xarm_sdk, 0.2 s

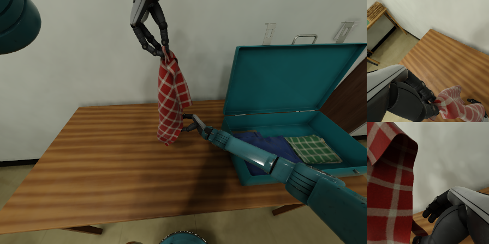R 590 24 135, 7 97 -25, 99 -4 12, 38, tips 15 20 124, 21 73 125, 4 74 125. L 552 60 479, 5 -38 -92, -8 -92 37, 0, tips 14 -37 125, 22 -50 125, 4 -51 126. Base. Head 0 46. Camera 152 0 596, 70 0 -72, 0 -100 0
right.set_servo_cartesian([590.2, 23.9, 134.7, 153.8, -73.7, 113.0])
right.set_gripper_position(336)
right.move_thumb(14.8, 20.4, 124.1)
right.move_index(21.0, 73.0, 125.2)
right.move_middle(4.2, 73.6, 125.1)
left.set_servo_cartesian([551.9, 59.9, 478.6, 157.9, -4.3, -3.5])
left.set_gripper_position(0)
left.move_thumb(14.3, -37.0, 124.9)
left.move_index(21.8, -50.4, 125.4)
left.move_middle(4.1, -51.1, 125.6)
base.move(0.0, 0.0, 0.0)
head.move(0.0, 45.7)

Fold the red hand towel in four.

right.set_servo_cartesian([589.2, 38.7, 132.8, 150.2, -74.6, 116.9])
right.set_gripper_position(337)
right.move_thumb(14.9, 20.3, 124.1)
left.set_servo_cartesian([551.9, 60.0, 478.6, 157.9, -4.3, -3.5])
left.move_thumb(16.4, -48.7, 121.2)
left.move_index(20.6, -42.7, 122.3)
left.move_middle(4.4, -47.8, 124.0)
base.move(-0.2, 0.0, 0.0)
head.move(0.0, 45.6)
